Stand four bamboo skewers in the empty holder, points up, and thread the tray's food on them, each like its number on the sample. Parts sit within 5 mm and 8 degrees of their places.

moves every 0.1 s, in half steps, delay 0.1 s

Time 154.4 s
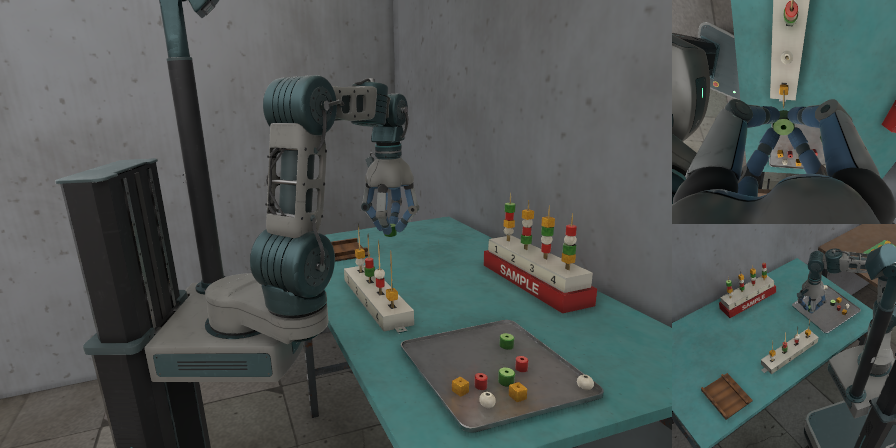C517 R526585506500600500591500459023t500479657i520500656m500521656r478500657e484512448

R500542500
R500542500
R500546500
R500562500
R500576500
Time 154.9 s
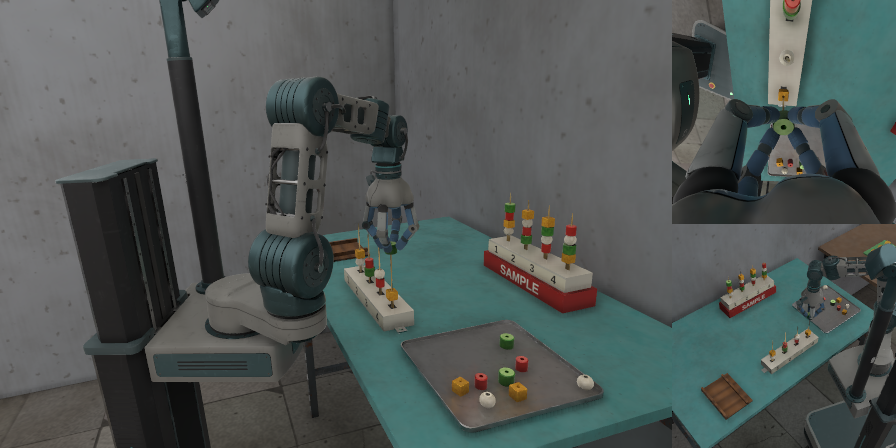C517 R526597506500600500591500459023t500479657i520500656m500521656r478500657e485513450

R500580500
R500576500
R498560499e510514516
R498540499e507514513
R500518500
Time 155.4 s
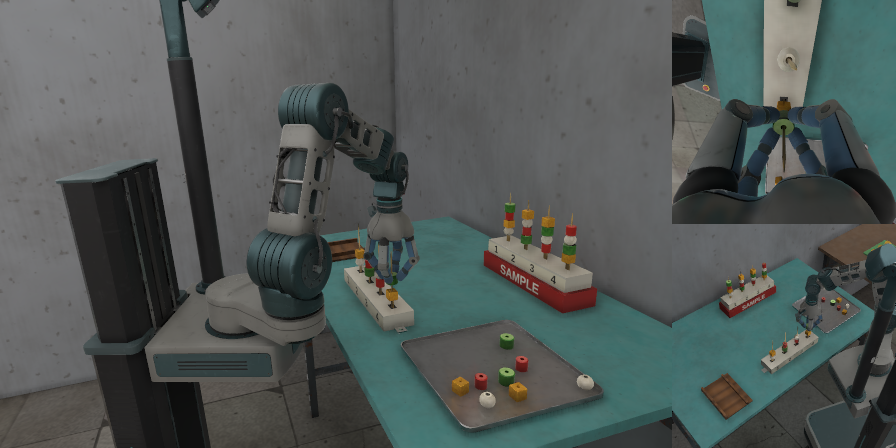C517 R526617506500600500591500459023t500479657i520500656m500521656r478500657e489516455

hold
R500500500
hold
hold
Ri495500498m500495498r505500497
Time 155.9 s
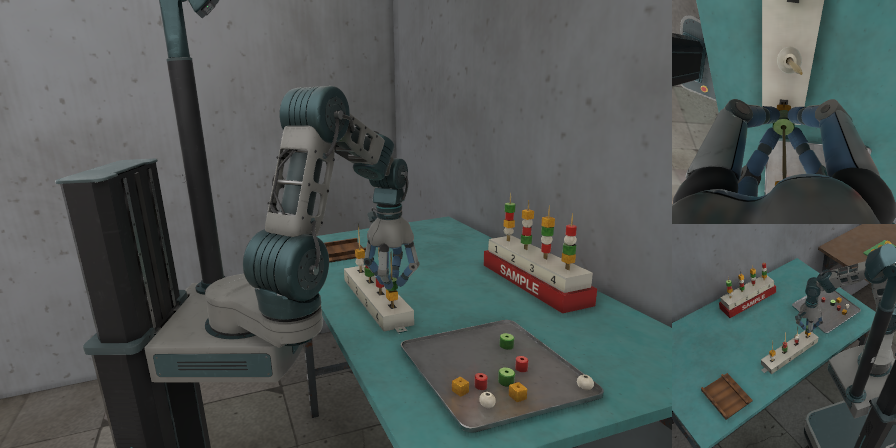C517 R526619506500600500591500459023t500479657i520500656m500521656r478500657e489516456

R500502500t500501499i498500499m500498499r502500499
Rt500499500i501500500m500501500r499500500
R500500500t500497500i503500500m500503500r497500500
R500480500t500496500i503500500m500503500r496500500
R500456500t500497500r497500500
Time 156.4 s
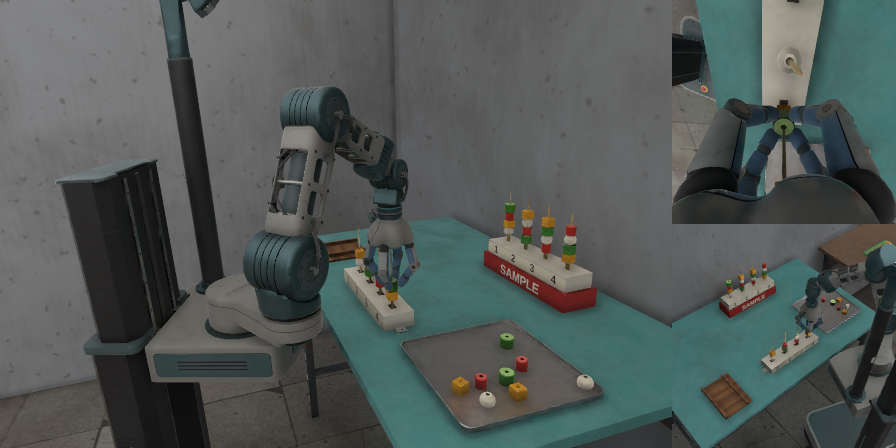C517 R526619506500600500591500459026t500477657i522500657m500523657r477500657e489517456

R500428500t500498500i503500500m500502500
R501408498t500498501m500502501r499500501
R504396497i503500501m500502501r499500501
R510400489
R532434467t500499500
